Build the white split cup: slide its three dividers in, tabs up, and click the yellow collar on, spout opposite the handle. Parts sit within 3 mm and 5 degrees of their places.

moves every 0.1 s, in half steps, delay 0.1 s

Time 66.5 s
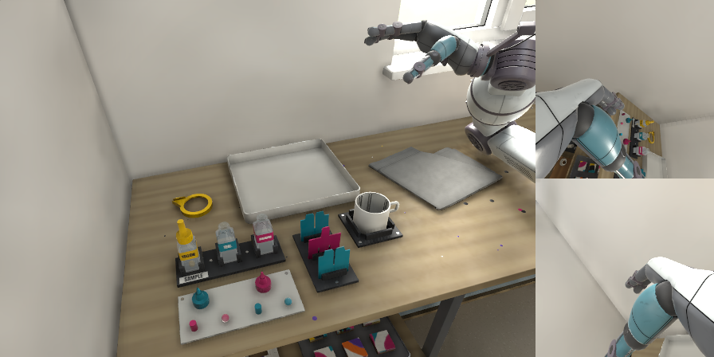C537 R561566434406514470467465587119t521486652i530630654m506630655e668650493 L540585283476518595585457530119t521513652i530370654m506370654e607644163

hold
B498503500
B493509498
B486518497
B479526495
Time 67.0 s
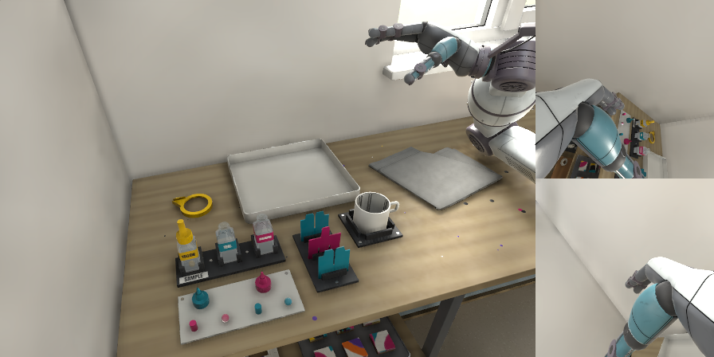C537 R563566433406514470467465588119t521486652i530630654m506630655e669650492 L540586282476518595585457530119t521513652i530370654m506370654e608644161

B475531495
B474532494
B476529495
B481524495
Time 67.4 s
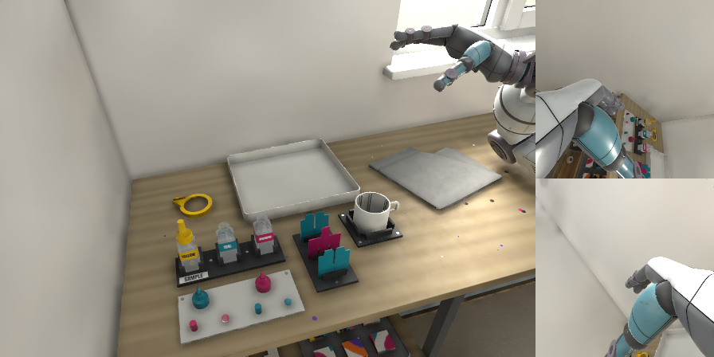C537 R573565421405514472468464588119t521486652i530630654m506630655e679650480 L549585270477518596586457528119t521513652i530370654m506370654e613644150

B487517497
hold
hold
hold
